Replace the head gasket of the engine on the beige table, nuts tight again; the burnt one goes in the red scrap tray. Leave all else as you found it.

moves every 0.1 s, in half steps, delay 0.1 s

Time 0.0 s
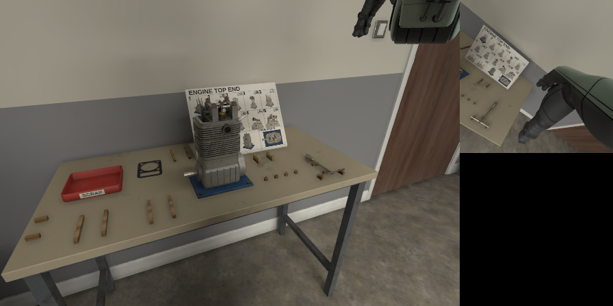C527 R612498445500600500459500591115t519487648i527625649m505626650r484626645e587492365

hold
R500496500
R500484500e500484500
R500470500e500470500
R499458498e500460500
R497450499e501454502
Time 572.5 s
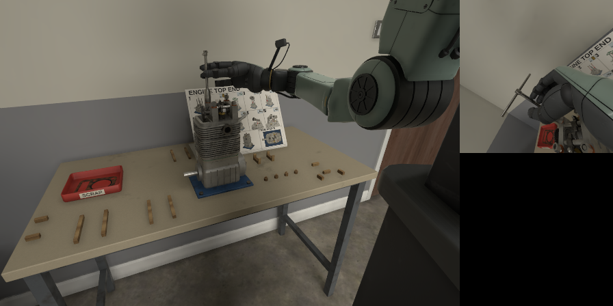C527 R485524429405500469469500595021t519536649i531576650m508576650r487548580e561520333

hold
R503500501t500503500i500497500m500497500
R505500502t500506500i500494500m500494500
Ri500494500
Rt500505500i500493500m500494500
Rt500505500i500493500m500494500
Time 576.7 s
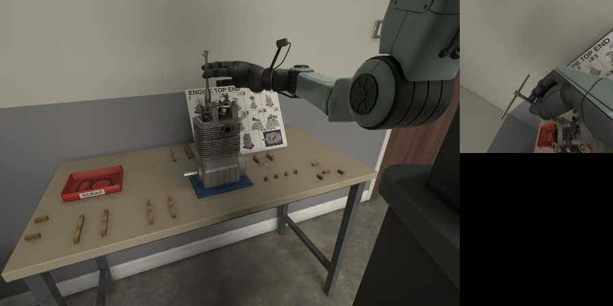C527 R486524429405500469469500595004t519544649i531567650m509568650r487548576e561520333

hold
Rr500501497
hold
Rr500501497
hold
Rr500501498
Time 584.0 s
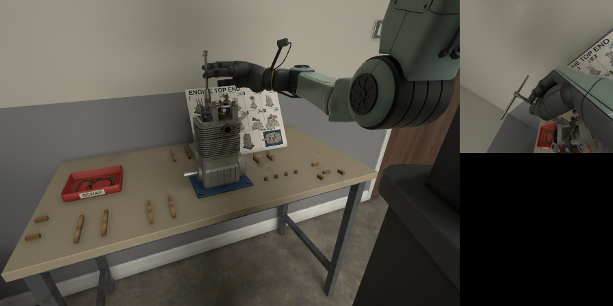C527 R487524429405500469469500595007t519543649i531568651m508569650r487550571e561520333

Rt500496500i500505499r500499504
Rm500502500r500499506
Rr500499507
hold
Rt501500500r500500503
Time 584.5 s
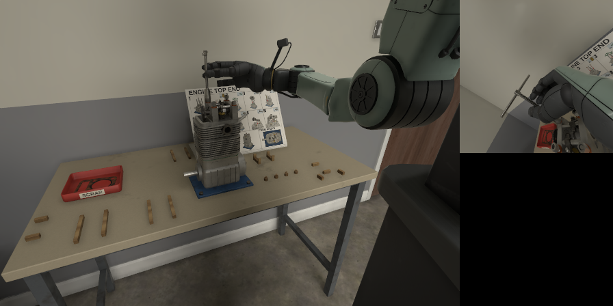C527 R487524429405500469469500595016t519539649i531573650m508573650r487548577e561520333

hold
hold
Rt500504500i500497500m500496500
Rt500506500i500495500m500495500
Rm500495500
Rt500505500i500495500m500494500
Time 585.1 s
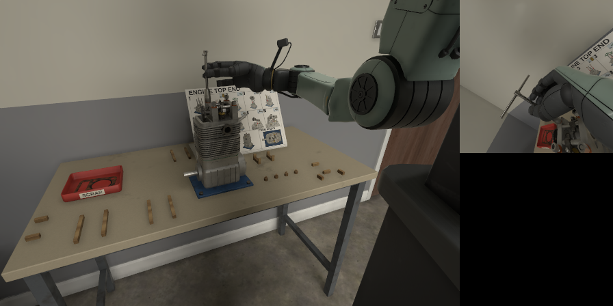C527 R487524429405500469469500595008t520543649i531570650m508569650r487548579e561520333

Rt500503500i500495500m500499500
R499500498t500500499i500495500
Rt500503499i499499500m500497499
Rt500508498i499499499m500495498r500500499
Rt501510497i499498498m499495498r500500496
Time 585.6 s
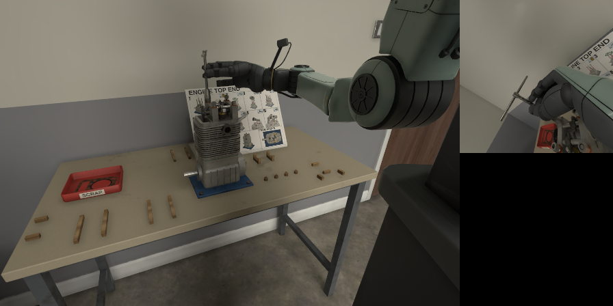C527 R486524429405500469469500595005t520543649i531566650m509567651r487548579e561520333

hold
Rt501508498m499495498r500500496
Rr500500497
R500500500r500500497
Rr500501497
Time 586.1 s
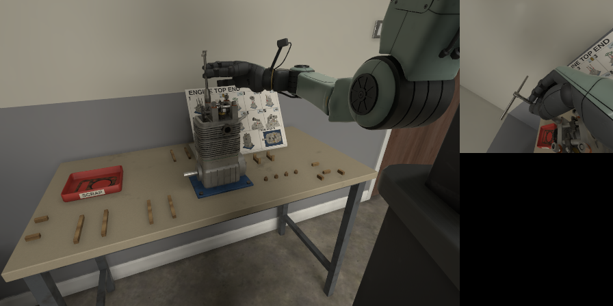C527 R486524429405500469469500595003t520545649i531567649m508567651r487549574e561520333

hold
Rt500507498r500501497
hold
hold
hold
hold
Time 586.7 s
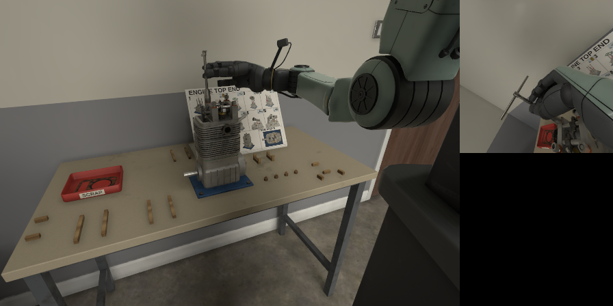C527 R486524429405500469469500595003t519545649i531567649m508567651r487550570e561520333

hold
Rt500504499i500499500m500497499r500501500
Rt499500500i500499500m500499500r500500501
Rt500499500i500501500m500501500r500499500
Rr500499500
Rt500499500i500502500m500501500
Ri500502500m500502500
Rt500495500i500505500m500506500
Ri500505500m500506499r500499505
Rm500503499r500499507
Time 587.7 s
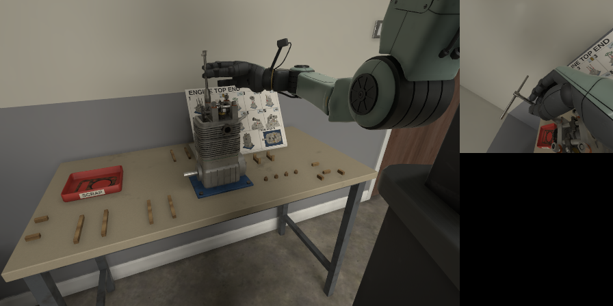C527 R486524429405500469469500595008t519543649i531569650m508570651r487549570e561520333

Rr500499507
Rr500500505
Rt500500499
Rr500500502
Rr500500501
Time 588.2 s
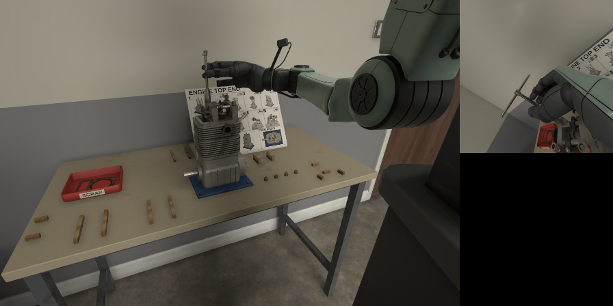C527 R486524429405500469469500595016t519538649i531574650m508574650r487548579e561520333

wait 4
R498500501t500502500i500497500m500496500
R499500503t500504500i500496500m500495500
R499500503i500496500m500495500
Rt500504500i500496500m500495500
Rt500503500i500496500m500495500
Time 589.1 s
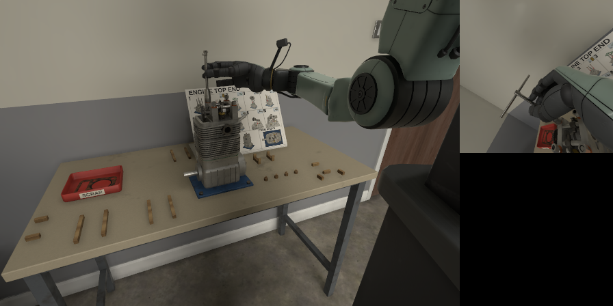C527 R486524430405500469469500595008t519542648i531570650m508569650r487548579e561520334

Rt500503500i500495500m500497499
Rt500499500i500495500m500500499
Rt500501500i499500500m500498499
Rt501506498i499499499m500496499r500500499
Rt501509498i499499499m500495499r500500496
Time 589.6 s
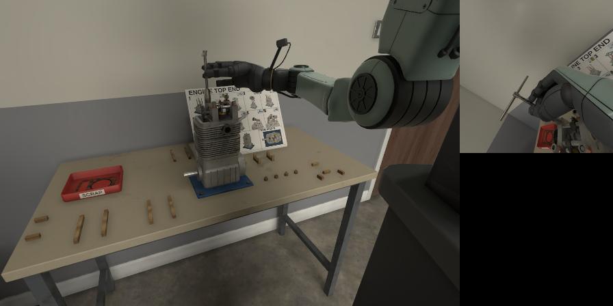C527 R486524430405500469469500595006t519541649i531565650m508567650r487548579e561520334

hold
Ri500498499r500500496
Rt500506498r500500497
Rr500500497
Rr500501497
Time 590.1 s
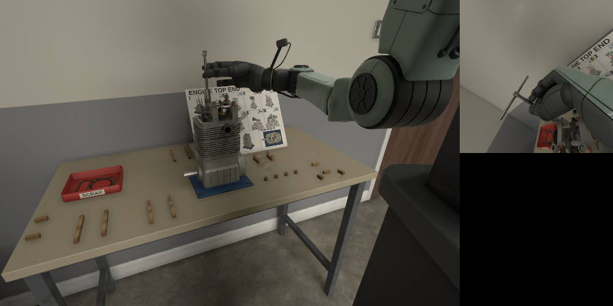C527 R486524430405500469469500595004t520543649i531566650m509566650r487548574e561520334

hold
Rm499496498r500501498
hold
Rr500501498
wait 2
Rt500505499i500499500
Rt500504499r500500501
R497500497t500503499m500497499r500500503
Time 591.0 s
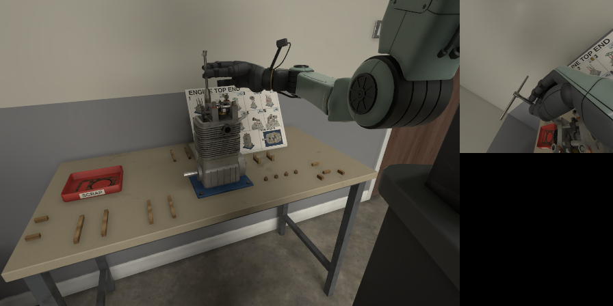C527 R486524430405500469469500595004t519543649i531566650m508566650r487550569e561520334

R496500495i499500500r500499504
Rt500503499m500498499
Rr500499503
Rt500502500
Rr500500502
Rr500500502
hold
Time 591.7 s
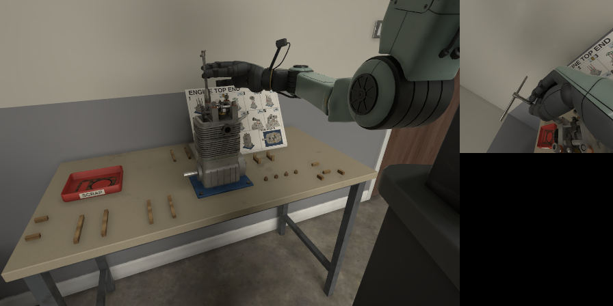C527 R486524429405500469469500595005t519542649i530566650m508566650r487549576e561520333

Rt500502499m500498499
Rt500501500m500499500r500500499
Rt500499500m500501500
Ri500501500
Rt500499500i500502500m500501500
Rt500498500i500502500m500501500
Rt500496500i500504500m500503500
Rt500496500i500505500m500506500r500500501
Rt500498500r500500503
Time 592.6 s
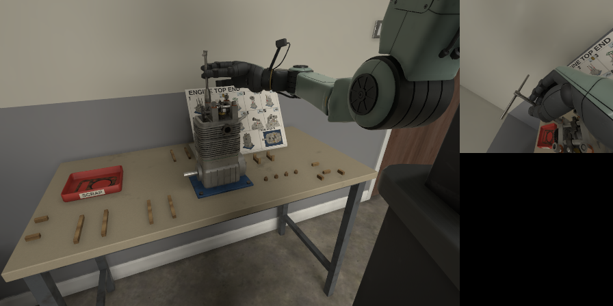C527 R486524429405500469469500595012t519539649i530570650m508570650r487549575e561520333

hold
Rt500501499r500500503
Rm500500499
Rt500501500i501501500
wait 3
Rt500502500i500499500m500499500
R503500501t500506500i500495500m500496500
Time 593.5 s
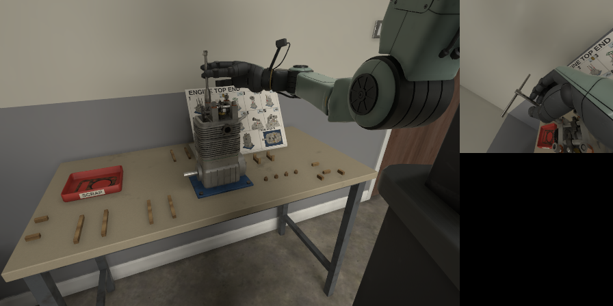C527 R486524429405500469469500595016t519539649i531574650m508574649r487549579e561520333

hold
Rt500505500i500495500m500496500
Rt500505500i500495500m500495500
Rt500501500i500497500
Rt500503499m500500499
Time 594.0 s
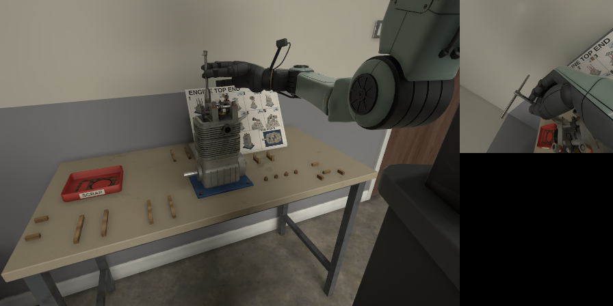C527 R486524429405500469469500595005t519544650i532568651m508568650r487549579e561520333

Rt501508497i499498498m499499498r500500498
Rt501509497r500500496
Ri499496499m500497500
Rm500496499r500500497
Ri499495499r500500497
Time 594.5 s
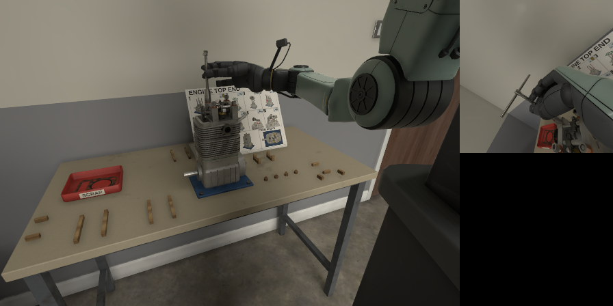C527 R486524429405500469469500595004t519546649i531569650m508569650r487549576e561520333

Rr500500497
Rr500500497
Rm500497499r500501497
hold
hold
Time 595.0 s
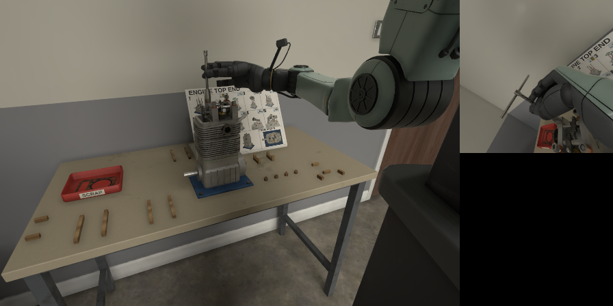C527 R486524429405500469469500595004t519545649i531568650m508568650r487550571e561520333

R500494500t501511497i499494498m499495498r500501499
R500490500t502516495i498492497m499493497r500501498
R500484500
R500480500i498492497
R501478502r500501499
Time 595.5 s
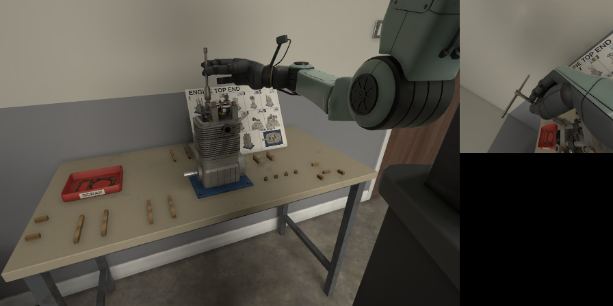C527 R486522429405500469469500595003t519546649i531567650m508568650r487551569e561520333

R502480505497498497500
R509482520487492490500
R516484537477488482500
R522490549471486478500
R525498552470488476500
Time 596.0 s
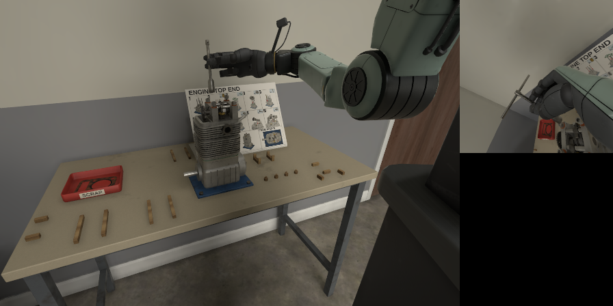C527 R488517433407504464465512593003t519546649i531567650m508568650r487552568e561518340

R522502541475490478500
R516506528482492484500
R508510514
R501510502
R499506498
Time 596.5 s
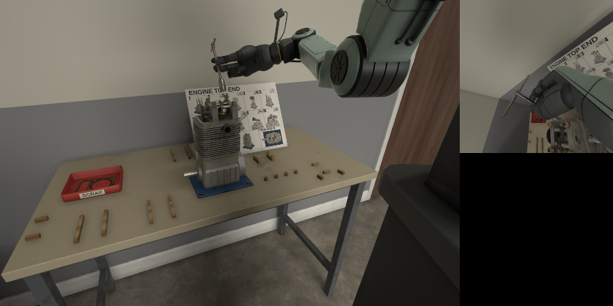C527 R493519443411510455461536585003t519546649i531567650m508568650r487552568e561513356

hold
hold
R500500500499500498500
hold
hold
R502504499497504499500
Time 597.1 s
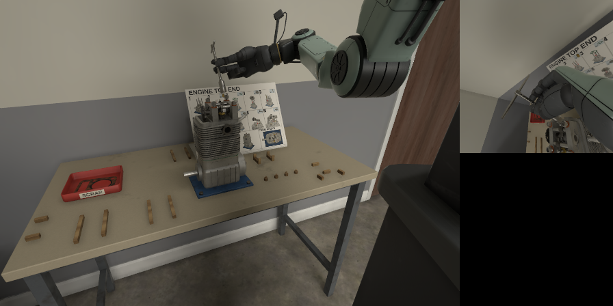C527 R493520443411511455462536585003t519546649i531567650m508568650r487552568e561514356

R504510500495508498500
R504512500496506500500
R503510501
R504506498
R504502494
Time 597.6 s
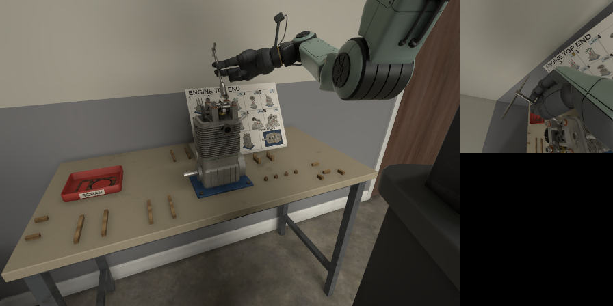C527 R494522443410510458465539585003t519546649i531567650m508568650r487552568e561514354

R505502491
R507502490
Rt501515495m500492496
R503504497
hold
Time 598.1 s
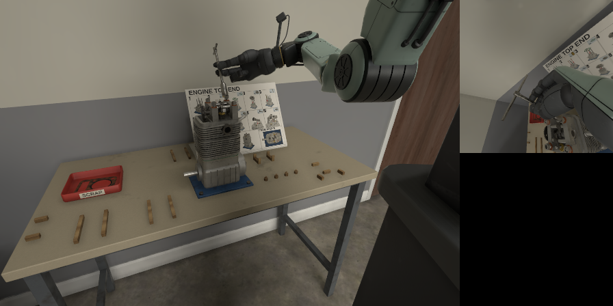C527 R495522441410510458465538585003t519546649i531567650m508569650r487552568e561515352

hold
R504504498495486502500
R508504499493476505500
R508504503495484504500
R504502500498498501500
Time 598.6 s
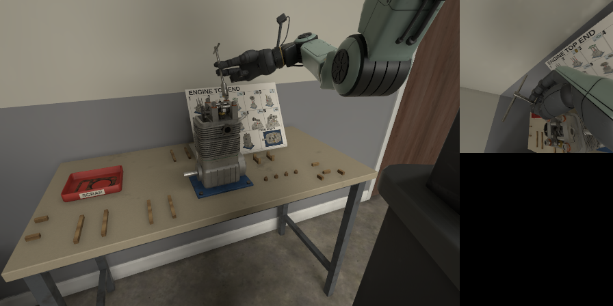C527 R496522441414507450457540581003t519546649i531567650m509569650r487552568e562513358

R500498491505516498500
R501496482512532493500
R500494480515536494500
R503496486513522499500
R505500496509502505500
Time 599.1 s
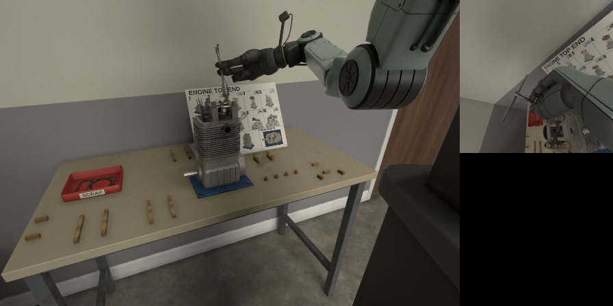C527 R496522439407513466472535590003t519546649i531567650m509569650r487552568e562517345

R507504501506482513500
R508504503505466517500
R509502500506464519500
R509500496508478514500
R507498490512500508500
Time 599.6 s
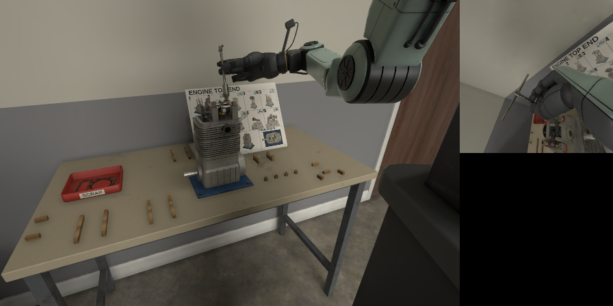C527 R498522438413504451453524585003t519546649i531567650m509569650r487552568e563514353

R506498484513524505500
R506498480512542503500
R507498482513536505500
R508498488512516508500
R504502498508494509500
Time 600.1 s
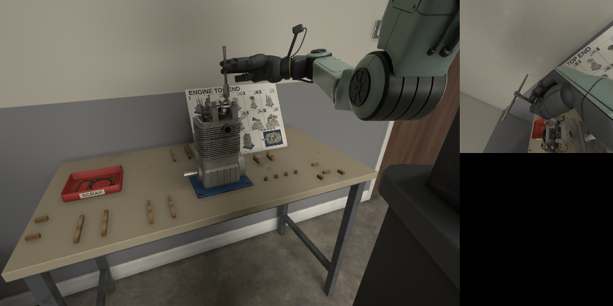C527 R500521435405505470471511595002t518546649i531567650m509569650r487552568e563519337

R502504504507476510500
R502502504505478507500
R501500502
R497502499
R497502499
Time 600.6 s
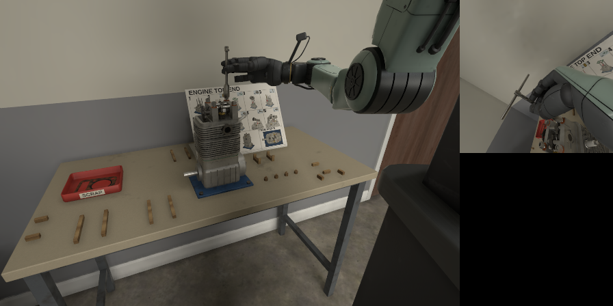C527 R500522435408501460460503592002t519546649i531567650m509568649r487552568e563517344

R499502503
hold
hold
hold
hold
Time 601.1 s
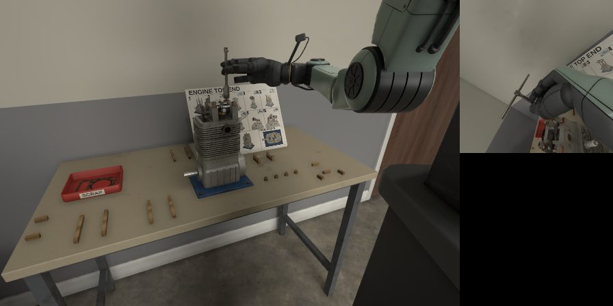C527 R500523435408501460460503592002t519546649i531567650m509568649r487552568e563517345

hold
hold
hold
hold
hold
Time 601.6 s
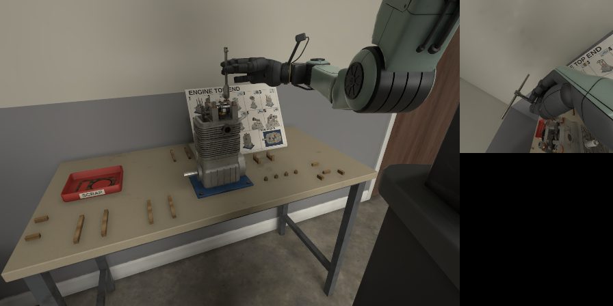C527 R500522435408501460460503592002t519546649i531567650m509568649r487552568e563517345

Rt501507498i500497499m499496498
Rt501500500i500499500m500499500
Rt500499500i500501500m500501500
hold
Rt500500499i500501500m500501500
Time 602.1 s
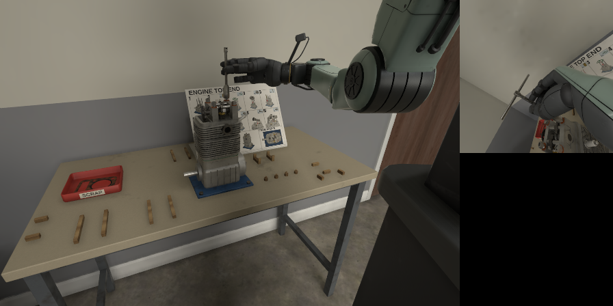C527 R500522435408501460460503592006t519544649i531568650m509569650r487552568e563517345

Rt500499500i500502500m500502500
Rt500495500i500505500m500505500r500500501
Rt500491500i500508500m500508500r500498505
Rt501489500i500510500m500510500r500497508
Rt501489500i500511500m500511500r500497508
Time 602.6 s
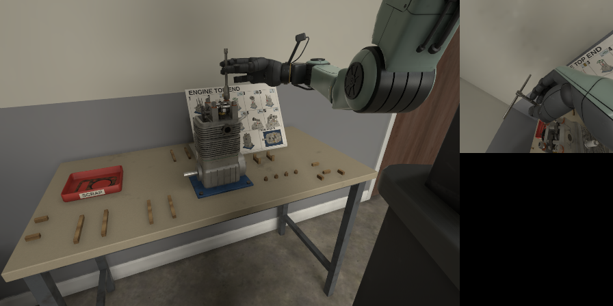C527 R500522435408501460460503592018t519538649i531575650m509576650r487550571e563517345

Rt500489500i500511500m500511500r500499506
Rt500489500i500511500m500511500r500500504
Rt500489500i500511500m500511500
Rt500489500i500511500m500511500
Rt500489500i500510500m500510500
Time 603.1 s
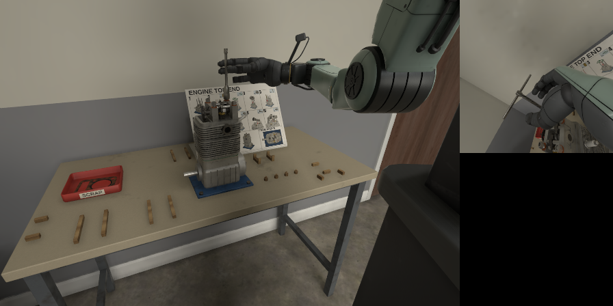C527 R500522435408501460460503592053t519521649i531592650m509594650r487549579e563517345

hold
Rm500502500
hold
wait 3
R503500501
R513498505503500497500
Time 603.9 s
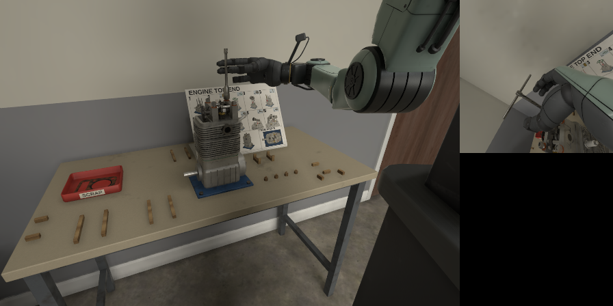C527 R500522435408501460460503592070t519512649i531600650m509601650r487549579e563517345

R529494511506500493500
R542488517511502484500
R548478520519504474500
R538464516529504466500
R516452506534504459500
